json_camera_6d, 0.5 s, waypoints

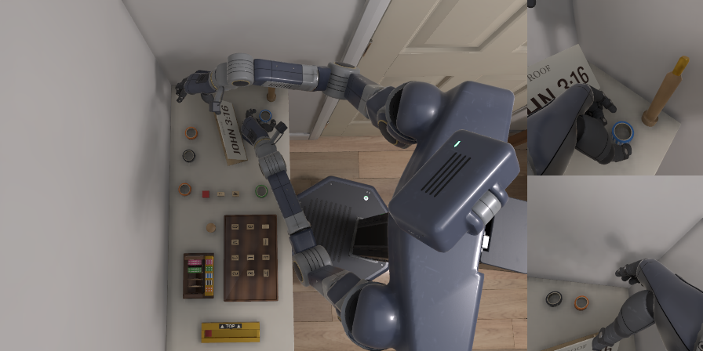R -188 -205 1260, -9 39 92, -94 -34 5, 96, tips 15 -12 123, 21 106 124, 4 106 125, -13 107 122, -28 104 102. L -2 -190 1409, 32 -46 83, 87 48 -7, 37, tips 15 -11 125, 15 -82 126, 6 -43 74, -10 -40 66, -22 -39 60. Base. Camera 1405, 0 -15 -99
{"right": {"position": [-0.188, -0.205, 1.260], "rotation": [-0.335, 0.855, -0.397, -0.938, -0.344, 0.050], "gripper": 0.096, "thumb": [0.015, -0.012, 0.123], "index": [0.021, 0.106, 0.124], "middle": [0.004, 0.106, 0.125], "ring": [-0.013, 0.107, 0.122], "little": [-0.028, 0.104, 0.102]}, "left": {"position": [-0.002, -0.190, 1.409], "rotation": [0.364, -0.745, -0.559, 0.874, 0.480, -0.070], "gripper": 0.037, "thumb": [0.015, -0.011, 0.125], "index": [0.015, -0.082, 0.126], "middle": [0.006, -0.043, 0.074], "ring": [-0.010, -0.040, 0.066], "little": [-0.022, -0.039, 0.060]}, "base": [0.000, 0.000, 0.000]}

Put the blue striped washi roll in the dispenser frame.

{"right": {"position": [-0.188, -0.205, 1.260], "rotation": [-0.335, 0.854, -0.398, -0.937, -0.345, 0.048], "gripper": 0.096, "thumb": [0.015, -0.012, 0.123], "index": [0.021, 0.106, 0.124], "middle": [0.004, 0.106, 0.125], "ring": [-0.013, 0.107, 0.122], "little": [-0.028, 0.104, 0.102]}, "left": {"position": [0.002, -0.195, 1.437], "rotation": [0.367, -0.752, -0.547, 0.874, 0.480, -0.073], "gripper": 0.025, "thumb": [0.015, -0.022, 0.125], "index": [0.015, -0.071, 0.126], "middle": [0.006, -0.043, 0.074], "ring": [-0.010, -0.040, 0.066], "little": [-0.021, -0.039, 0.060]}, "base": [0.000, 0.000, 0.000]}
